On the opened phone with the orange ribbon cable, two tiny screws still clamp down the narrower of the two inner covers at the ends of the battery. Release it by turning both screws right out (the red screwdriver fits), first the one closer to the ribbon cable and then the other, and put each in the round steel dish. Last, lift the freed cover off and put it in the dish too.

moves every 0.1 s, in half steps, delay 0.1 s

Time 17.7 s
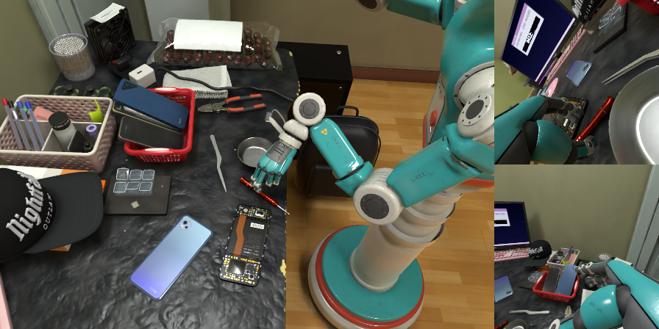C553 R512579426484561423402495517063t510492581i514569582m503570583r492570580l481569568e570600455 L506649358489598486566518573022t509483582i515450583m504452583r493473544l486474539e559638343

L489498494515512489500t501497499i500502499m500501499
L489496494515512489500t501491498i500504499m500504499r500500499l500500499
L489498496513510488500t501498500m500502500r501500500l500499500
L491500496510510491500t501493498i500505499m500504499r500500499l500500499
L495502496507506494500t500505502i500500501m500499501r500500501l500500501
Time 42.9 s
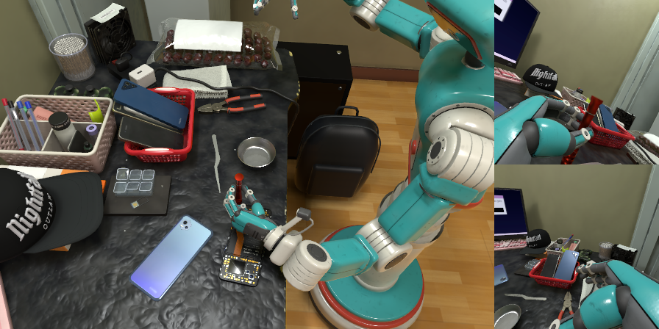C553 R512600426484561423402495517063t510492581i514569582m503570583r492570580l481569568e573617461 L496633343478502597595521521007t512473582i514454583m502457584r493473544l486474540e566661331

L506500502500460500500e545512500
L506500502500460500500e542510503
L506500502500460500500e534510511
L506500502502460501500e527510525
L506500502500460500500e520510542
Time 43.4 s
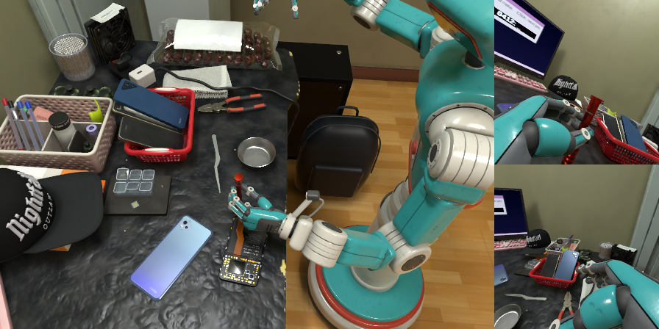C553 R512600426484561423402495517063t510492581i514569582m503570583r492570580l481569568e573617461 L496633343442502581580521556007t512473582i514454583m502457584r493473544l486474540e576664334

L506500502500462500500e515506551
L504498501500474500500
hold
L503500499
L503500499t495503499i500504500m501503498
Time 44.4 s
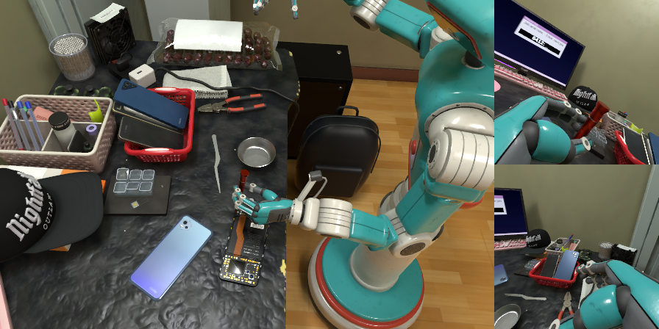C553 R512600426484561422402495517063t510492581i514569582m503570583r492570580l481569568e573617461 L496631344435504576575522563010t505480582i513459583m503461581r493473544l486474540e577664333

L493500497494570498500e471450369
L492500493499568497500e456456425
L493498495501572498500i500499500m501499500e437464469
L494496498502580501500e415460487
L494494498501582503500m502500499
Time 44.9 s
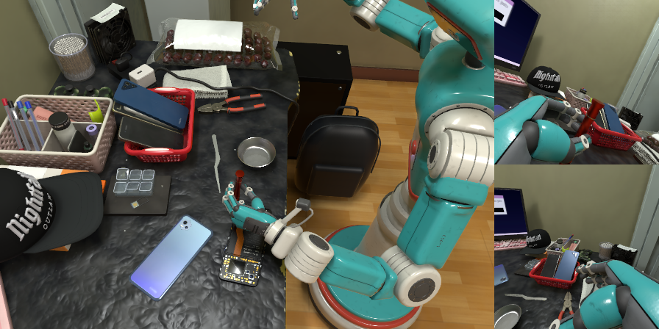C553 R512600426484561423402495517063t510492581i514569582m503570583r492570580l481569568e573617461 L495631344497507600598521502009t506476581i514456583m503457583r493473544l486474540e564653314

L494494498501576503500
L498496499502556501500i500502500m500504498
L503498499502528501500i500503499m500505498
hold
hold
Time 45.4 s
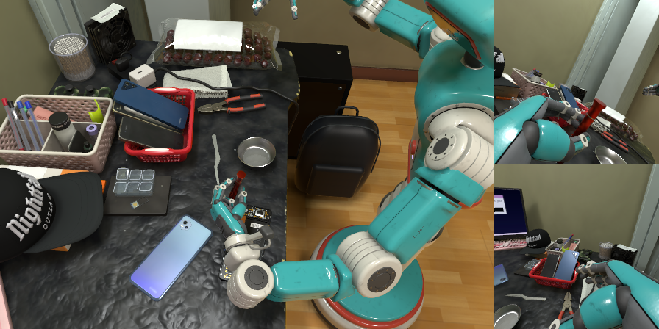C553 R512600426484561423402495517063t510492581i514569582m503570583r492570580l481569568e573617461 L495631343536506593590523463008t506475581i514457583m504457583r493473544l486474540e549643315

hold
hold
L503498503
L505498504
L505498504
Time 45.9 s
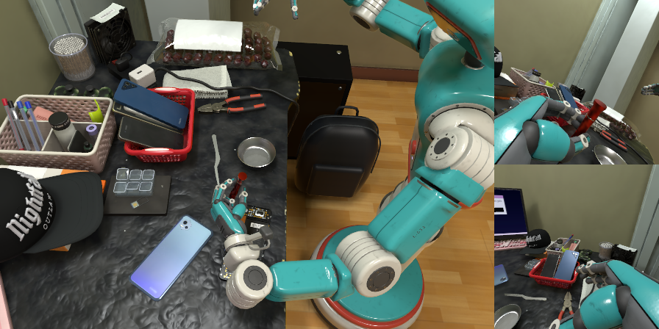C553 R512600426484561423402495517063t510492581i514569582m503570583r492570580l481569568e573617461 L495631343536506593590523463008t506476581i514457582m504457583r493473544l486474540e549644315

hold
hold
L504494501498500499500
L503490503496498499500
L501484509487494499500
L500482517477490498500
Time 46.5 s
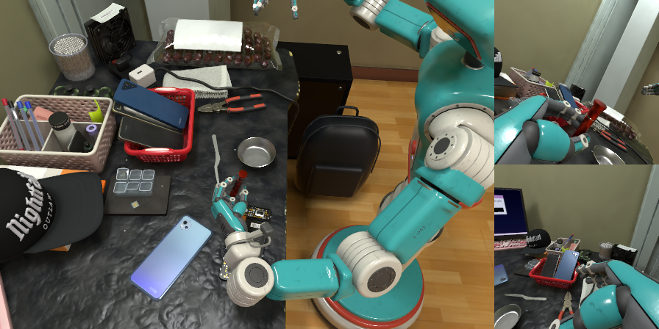C553 R512600426484561423402495517063t510492581i514569582m503570583r492570580l481569568e573617461 L495629344535510593591520464008t506476581i514457582m504457583r493473544l486474540e550643314

L497484525467484496500
L495490530457478494500
L494496534453476495500
L493502536451476494500
L490506532451476494500
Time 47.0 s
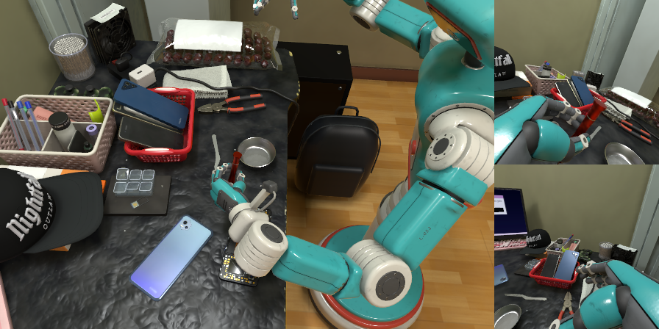C553 R512600426484561423402495517063t510492581i514569582m503570583r492570580l481569568e573617461 L493628352519544588597504477008t506476581i514457582m504457583r493473544l486474540e551638308

L488508532451476494500
L487512529451476494500
L483514528450476496500
L482518525450476496500
L481522523451474494500
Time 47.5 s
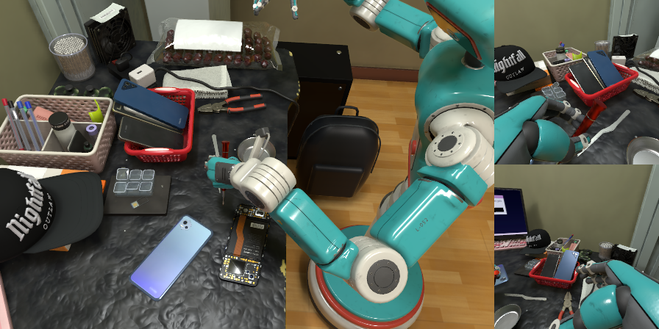C553 R512600426484561423402495517063t510492581i514569582m503570583r492570580l481569568e573617461 L487633359505579562600493500008t506476581i514457582m504457583r493473544l486474540e543631311

L482524519451474494500
L481526516451476494500
L481530512451476494500
L480532507451476494500
L480532503453478495500
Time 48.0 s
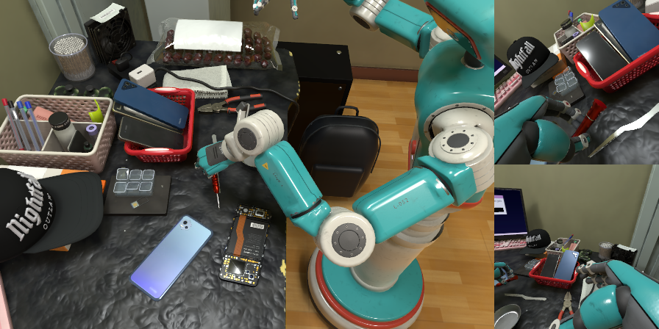C553 R512600426484561423402495517063t510492581i514569582m503570583r492570580l481569568e573617461 L481642362501598521596494526008t506476581i514457582m504457583r493473544l486474540e534627324

L480532501455478496500
L485534499465484497500
L493534497477490498500
L499530497488494498500
L501526498
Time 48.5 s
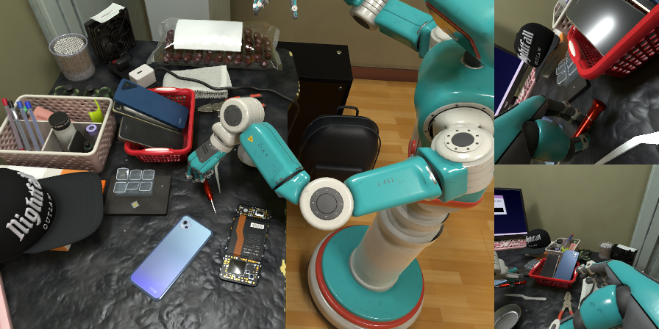C553 R512600426484561423402495517063t510492581i514569582m503570583r492570580l481569568e573617461 L477651361503600494592500539008t506476581i514457582m504457583r493473544l486474540e531627333

L503516499
L503508499
hold
hold
hold
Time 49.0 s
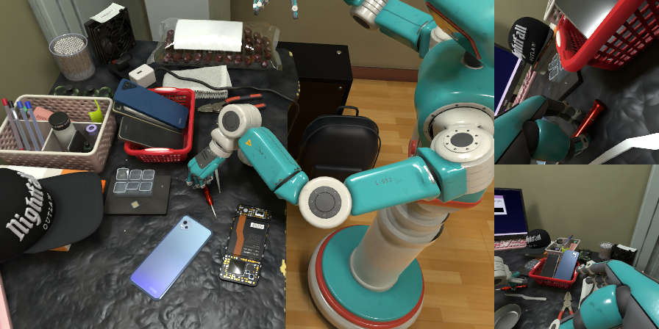C553 R512600426484561423402495517063t510492581i514569582m503570583r492570580l481569568e573617461 L477653361503600493592500540008t506476581i514457582m504457583r493473544l486474540e532628334

hold
L503498497
L504498495
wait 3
Lt500498499i500499500m500502499
Lt501500500i500501500m500501500
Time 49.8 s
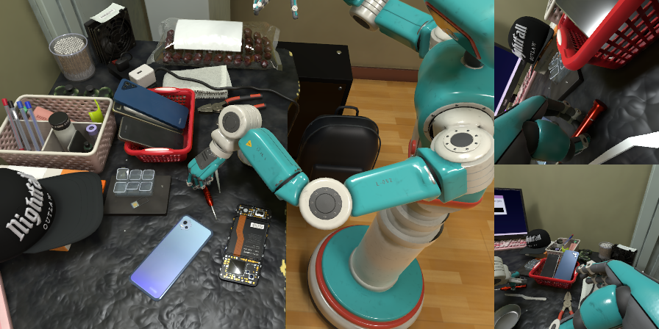C553 R512600426484561423402495517063t510492581i514569582m503570583r492570580l481569568e573617461 L477653361503600493592500540009t506476581i514457582m504457583r493473544l486474540e532628333

Lt500502500i500498500m500498500
L501498498t500503500i500497500m500496500
L501492498501506503500
L503484497505512504500t500503500i500499500m500499500
L505480498509518504500t502504500i501501500
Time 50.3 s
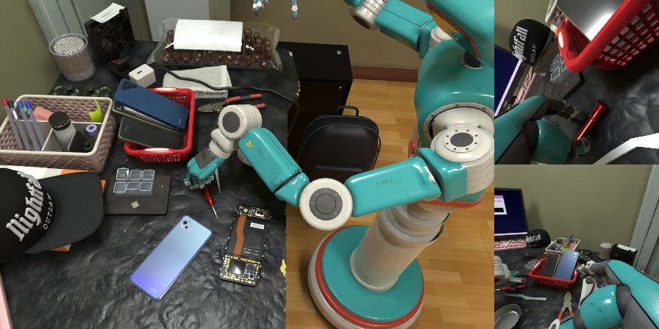C553 R512600426484561423402495517063t510492581i514569582m503570583r492570580l481569568e573617461 L477652361502600495593500536015t506479581i514454582m504454583r493473544l486474540e532628332

L505480498510520502500t503504500
L504486500507514503500
Lt502502501i501500500
hold
hold
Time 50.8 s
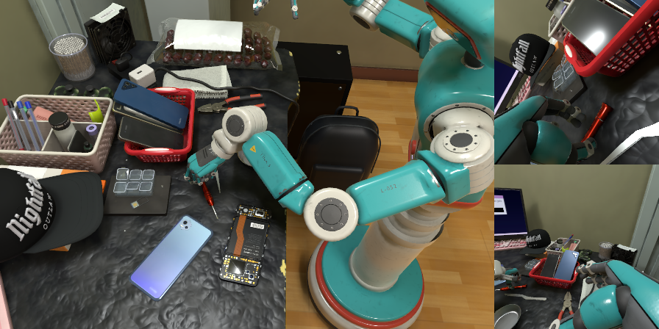C553 R512600426484561423402495517063t510492581i514569582m503570583r492570580l481569568e573617461 L477649361500600500597500526019t509484582i516455582m504455583r493473544l486474540e533628329

Lt501500500r500501503
Lr500498507
Lr499498507
Lr499498507
Lr499497507
Lr500496507
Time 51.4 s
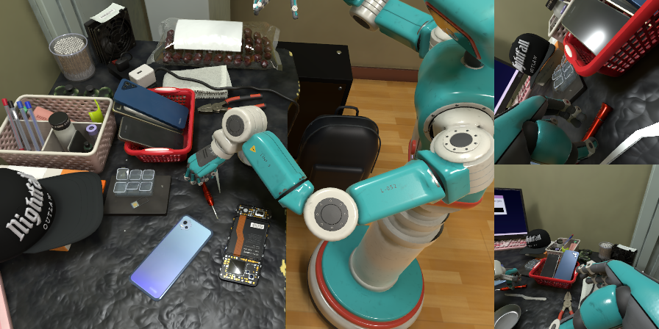C553 R512600426484561423402495517063t510492581i514569582m503570583r492570580l481569568e573617461 L477649361500600500596500526019t510484582i516455582m504455583r492471555l486474540e533628329

Lr500495507
Lr500496506
Lr500497505
Lr500498504
Lr500499504
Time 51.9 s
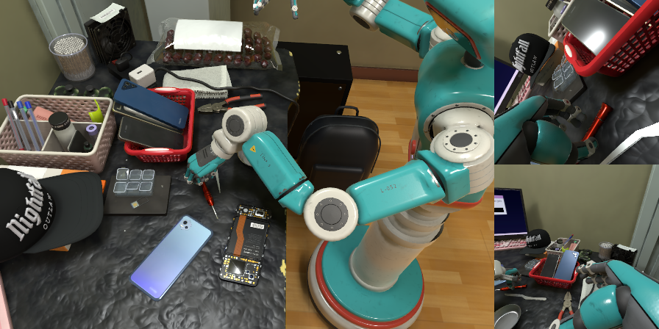C553 R512600426484561423402495517063t510492581i514569582m503570583r492570580l481569568e573617461 L477649361500600500596500526019t510484582i516455582m504455583r492465565l486474540e533628329

Lr500499504
Lr500499503
L501500498500498500500r500499503
L500502500501496498500r500499503
L499502502501496498500r500499503
L502500501r500498503
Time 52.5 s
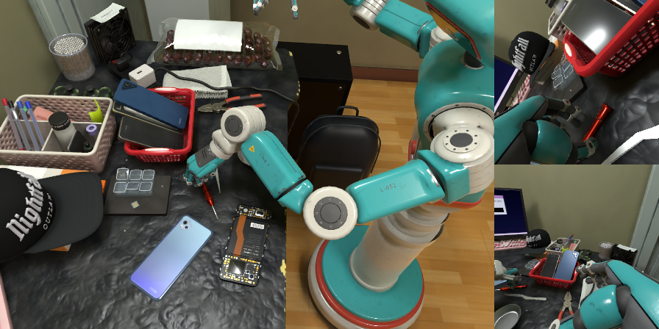C553 R512600426484561423402495517063t510492581i514569582m503570583r492570580l481569568e573617461 L477650361501600500596499528019t510484582i516455582m504455583r492464569l486474540e532628330

Lr500498503
L503500499r500498503
L503502499r500498503
Lr500498503
L503502499r500498503
L503506499r500498503
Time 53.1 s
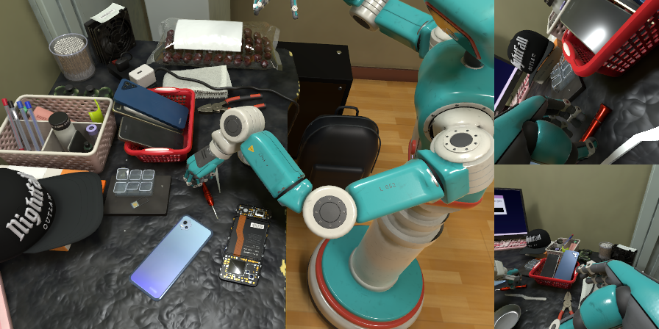C553 R512600426484561423402495517063t510492581i514569582m503570583r492570580l481569568e573617461 L477650361501600500596499529019t510484582i516455582m504455583r492460575l486474540e532628330

L503508499r499498503
L503510499r499497503
L504510500r499497503
L504508500r500497502
hold
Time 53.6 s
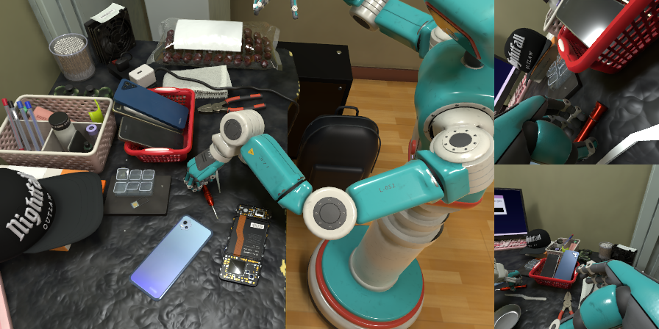C553 R512600426484561423402495517063t510492581i514569582m503570583r492570580l481569568e573617461 L477653361501600500596499529019t510484582i516455582m504455583r491456580l486474540e533629329

hold
hold
Lt501492500i498506500m499506500r500506500
hold
hold
Lt500495500i500503500r500502500
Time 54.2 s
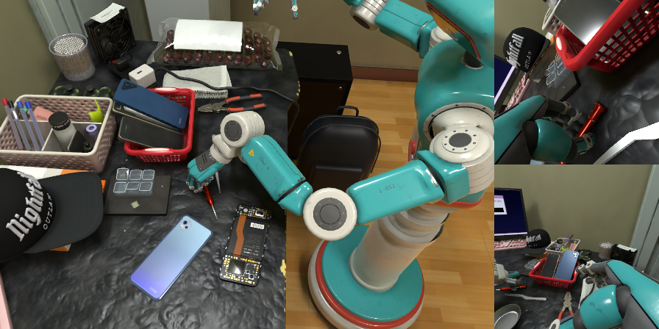C553 R512600426484561423402495517063t510492581i514569582m503570583r492570580l481569568e573617461 L477653361501600500596499529009t511478583i514459583m503460583r492460580l486474540e533629329

Lt500493499i500505500m499502500
Lt500490498m499503499
Lt500487497i500506499m499504499
Lt500485495i499509497
Lt501484494m501505498r500502500
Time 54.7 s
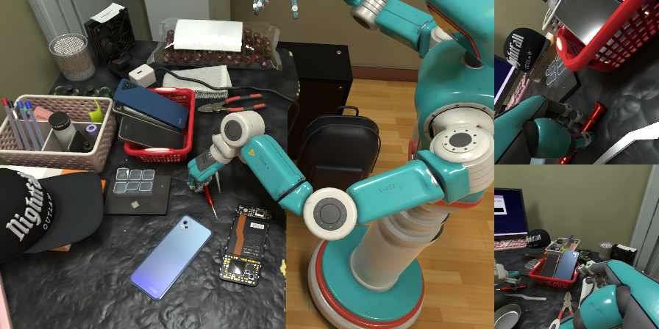C553 R512600426484561423402495517063t510492581i514569582m503570583r492570580l481569568e573617461 L477653361501600500596499529007t510477583i514460584m501460583r492460580l486474540e533629329

Lt501484492
hold
hold
hold
L503496499
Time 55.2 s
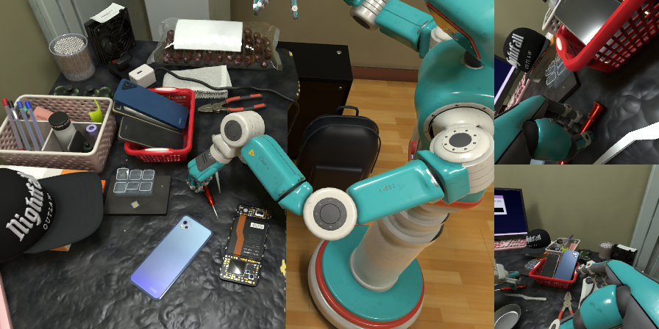C553 R512600426484561423402495517063t510492581i514569582m503570583r492570580l481569568e573617461 L477653361501600500596499529007t510476582i513460584m502460583r491461581l486474540e533629329

L503492499
L503482497
L503472497502502501500
L507464492513504501500
L513460488523508500500
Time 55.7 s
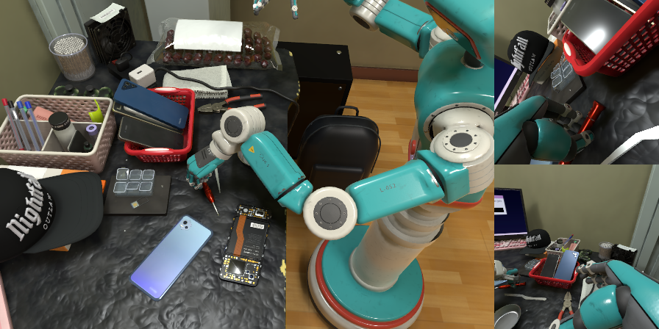C553 R512600426484561423402495517063t510492581i514569582m503570583r492570580l481569568e573617461 L477648360501600504596498527006t510476582i513459584m502460583r491461581l486474540e533628328

L518460481534512500500
L520462476541516499500
L521462474545518500500
L521462474547518501500e525496452
L520464476545518500500
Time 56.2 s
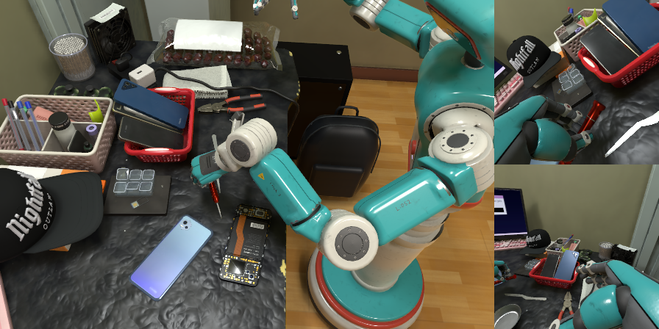C553 R512600426484561423402495517063t510492581i514569582m503570583r492570580l481569568e573617461 L482637355505590543599491509006t510476582i513459584m502460583r491461581l486474540e538627315

L519466479540516500500
L515476484530512501500
L510484491520508499500
L506492496511504500500
hold
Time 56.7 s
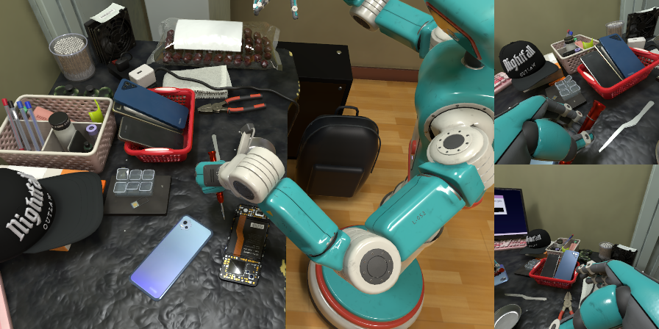C553 R512600426484561423402495517063t510492581i514569582m503570583r492570580l481569568e573617461 L485632352509579560599490499006t510476582i513459584m502460583r491461581l486474540e543627309

hold
hold
hold
hold
L504500501
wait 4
L507504503504504501500
L516510504510512502500
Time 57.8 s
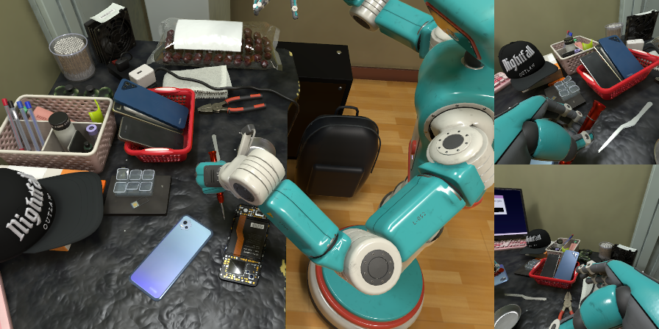C553 R512600426484561423402495517063t510492581i514569582m503570583r492570580l481569568e573617461 L486633353510578562599490496006t510476582i513459584m502460583r491461581l486474540e543628309

L525518503518522503500
L531522503526530504500e523516485
L533520502535534503500e522516487
L534512500542536501500e517518494
L532504495548536499500e508516501
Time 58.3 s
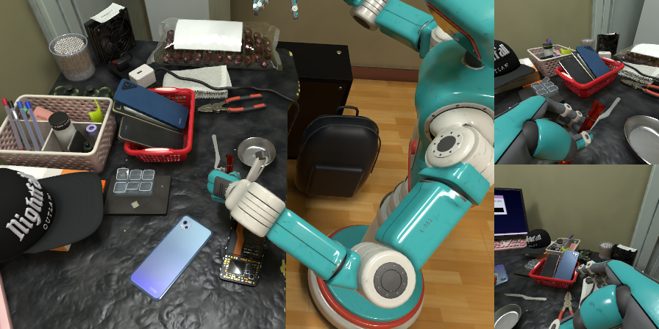C553 R512600426484561423402495517063t510492581i514569582m503570583r492570580l481569568e573617461 L493637354526560575595497469006t510476582i513459584m502460583r491461581l486474540e549632305

L528494487552532494500e505512504
L523484479557526492500e498506506
L514478469557516492500e497500503
L507474460550502491500e501498498
L499474457541492492500e504496495
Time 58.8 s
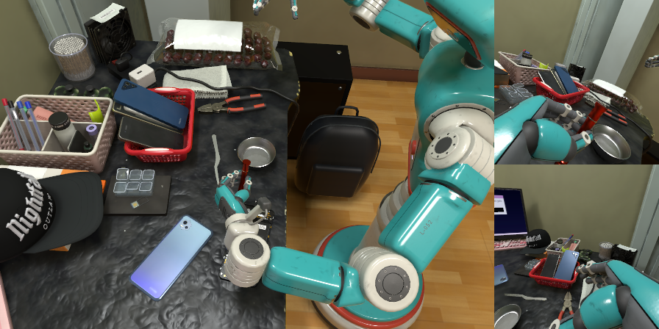C553 R512600426484561423402495517063t510492581i514569582m503570583r492570580l481569568e573617461 L497632347543518588588511455007t510476582i513459584m502460583r491460581l486474540e551633305

L497478463532490495500e504496495
L497486473520490497500e501496496
L501492487510494497500
hold
hold
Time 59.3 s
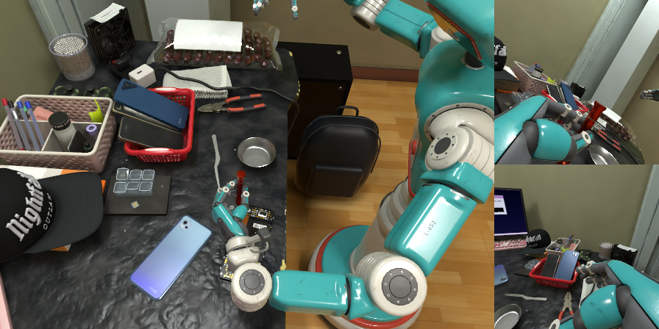C553 R512600426484561423402495517063t510492581i514569582m503570583r492570580l481569568e573617461 L496629341537501593592515463007t510476582i513459584m502460583r491460581l486474540e552632303

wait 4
L506498502
hold
hold
hold
L504498501
Le494520517
Le492534527
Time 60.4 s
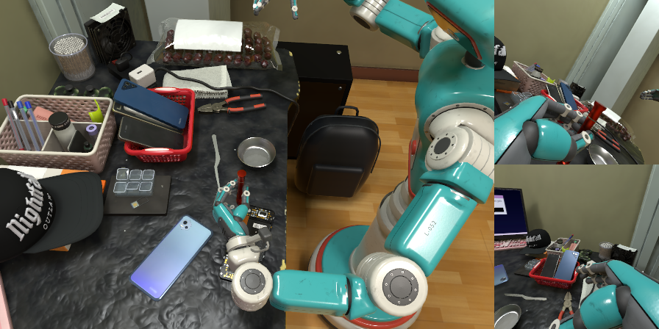C553 R512600426484561423402495517063t510492581i514569582m503570583r492570580l481569568e573617461 L496628341538501593591515463007t510476582i513459584m502460583r491460581l486474540e552634304

Le490536531
L504498501e489532534
Le486528537
Le482524540
Le482522542
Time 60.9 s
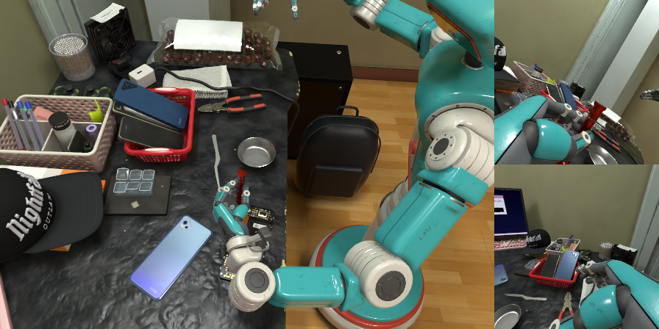C553 R512600426484561423402495517063t510492581i514569582m503570583r492570580l481569568e573617461 L496629341538501593592515463007t510476582i513459584m502460583r491460581l486474540e550642312

Le483514534
hold
hold
hold
L503502508503502497500
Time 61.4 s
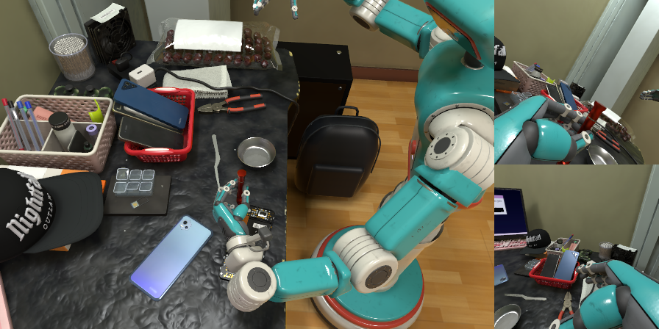C553 R512600426484561423402495517063t510492581i514569582m503570583r492570580l481569568e573617461 L496628341538501593592515463007t510476582i513459584m502460583r491460581l486474540e549644316

L504506512507504494500
L503508510505502493500
L502508505
L504508501500500500500
L504508500
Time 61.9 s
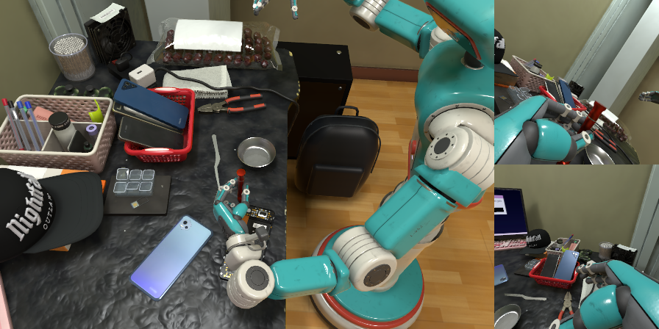C553 R512600426484561423402495517063t510492581i514569582m503570583r492570580l481569568e573617461 L496630343539497592592513462007t510476582i513459584m502460583r491460581l486474540e549646318

L504506501
L504506501
L504504501
hold
hold
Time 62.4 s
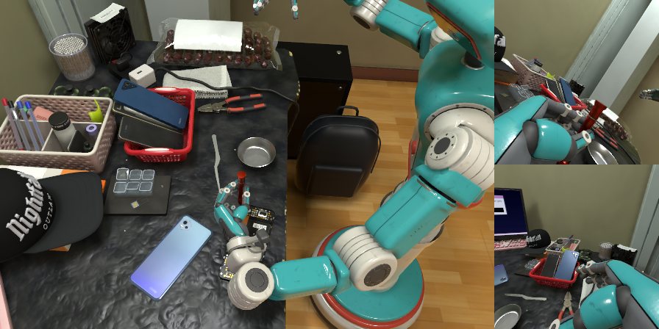C553 R512600426484561423402495517063t510492581i514569582m503570583r492570580l481569568e573617461 L496632343539497592591513462006t511476582i514459584m503460583r491460581l486474540e549646318

L503502499500484500500
L505500498500468500500
L510500497500460500500
L510500497500460500500
L509500499500460500500
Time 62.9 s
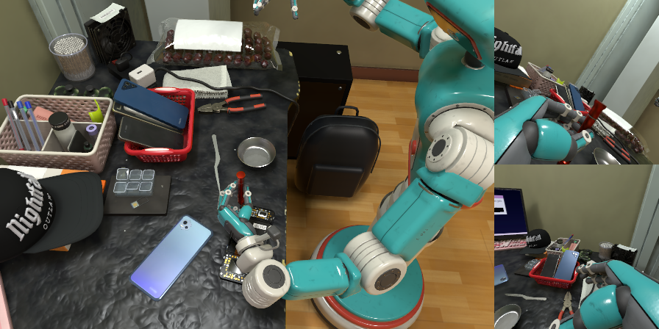C553 R512600426484561423402495517063t510492581i514569582m503570583r492570580l481569568e573617461 L497632343514497599598513486006t512476582i514459584m503460583r491460581l486474540e558653318

L506500500500460500500
L506500500500458500500
L508500501500458500500
L508500501500460500500
L508500501500460500500
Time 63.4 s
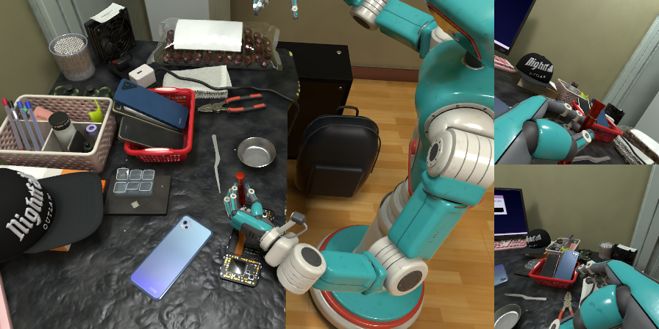C553 R512600426484561423402495517063t510492581i514569582m503570583r492570580l481569568e573617461 L497632343481497598597513519006t512476582i513459584m503460583r491461581l486474540e570659321

L508500501500460500500e529518530
L507500503500460500500
L506500502500460500500
L506500502500460500500e519514546
L506500502503460499500e518512549
